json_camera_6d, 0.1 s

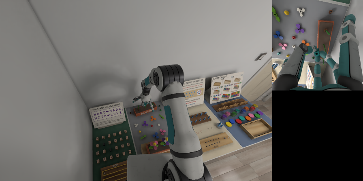R 80 125 1030, 0 69 73, 50 -63 60, 14, tips 0 -15 146, 101 -33 139, 8 11 146, -9 12 147, -98 -32 140. Base. Camera 1009, 0 -69 -73
{"arm": {"position": [0.080, 0.125, 1.030], "rotation": [-0.867, -0.362, 0.341, 0.497, -0.629, 0.598], "gripper": 0.014, "thumb": [0.000, -0.015, 0.146], "index": [0.101, -0.033, 0.139], "middle": [0.008, 0.011, 0.146], "ring": [-0.009, 0.012, 0.147], "little": [-0.098, -0.032, 0.140]}, "base": [0.000, 0.000, 0.000]}

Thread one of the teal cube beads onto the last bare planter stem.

{"arm": {"position": [0.093, 0.093, 1.032], "rotation": [-0.790, -0.445, 0.422, 0.613, -0.572, 0.545], "gripper": 0.000, "thumb": [0.000, -0.012, 0.145], "index": [0.105, -0.034, 0.136], "middle": [0.007, 0.010, 0.145], "ring": [-0.007, 0.008, 0.145], "little": [-0.097, -0.032, 0.141]}, "base": [0.000, 0.000, 0.000]}
